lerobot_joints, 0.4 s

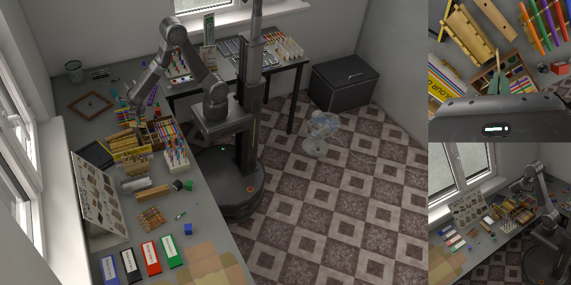R joints -1 34 100 0 45 34, 483 -59 128, 0 0 -100, -55 -83 0, 3. Torso joints 415. Base. Camera 735 1463 1514, -28 -63 -72, -90 43 -2
{"j1.pos": -0.9, "j2.pos": 33.9, "j3.pos": 100.5, "j4.pos": 0.0, "j5.pos": 45.5, "j6.pos": 34.5, "grip.pos": 3, "t1.pos": 414.9, "forward.pos": 0.0, "left.pos": 0.0, "turn_left.pos": 0.0}

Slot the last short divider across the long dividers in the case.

{"j1.pos": 0.5, "j2.pos": 31.5, "j3.pos": 105.5, "j4.pos": 0.2, "j5.pos": 42.9, "j6.pos": 15.7, "grip.pos": 0, "t1.pos": 414.9, "forward.pos": 0.0, "left.pos": 0.1, "turn_left.pos": 0.0}
